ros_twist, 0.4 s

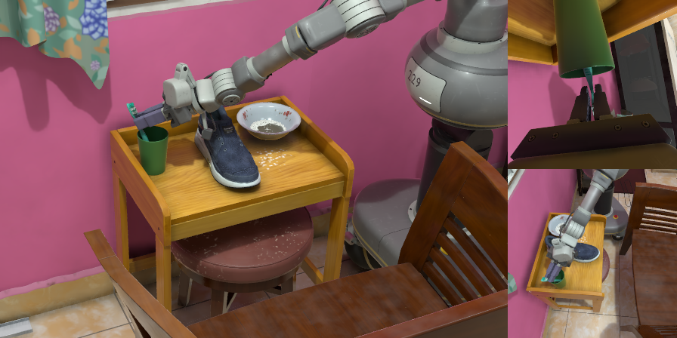R 803 -195 639, 81 -39 -44, 44 90 0, 12. Camera 1359 1437 1641, -39 -74 -55, -90 44 5

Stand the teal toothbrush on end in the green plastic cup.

twist: {linear: {x: -0.007, y: 0.004, z: 0.007}, angular: {x: 0.00, y: 0.00, z: 0.00}}
gripper: {position: 0.040}
